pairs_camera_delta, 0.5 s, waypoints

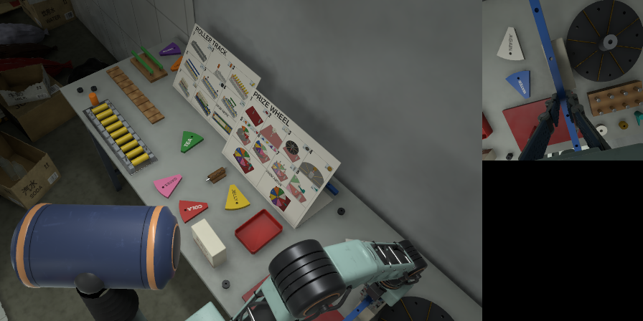R 349 378 1061, -1 59 81, 62 64 -46, 15. Base. Camera 1223, 1 -59 -80

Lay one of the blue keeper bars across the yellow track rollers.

position x=-58 y=-36 z=+22 rotation rx=-0.2 ry=-22.1 rz=-30.5 grip=-15 | base forward=+0 left=+0 turn_left=+0.0
